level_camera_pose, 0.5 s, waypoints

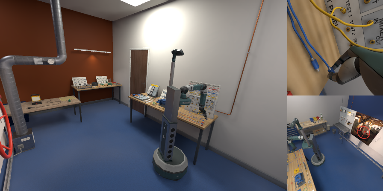R 1085 874 1792, 37 88 -30, 61 2 79, 3, tips 15 34 124, 16 60 125, 6 45 62. Base. Camera 1711, 2 28 96, 100 -5 0
R771718698537588470561502579003t500500500i500500500m500500500 B500500500

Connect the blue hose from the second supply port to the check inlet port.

R742713692538588471557502582000t502516495i503485494
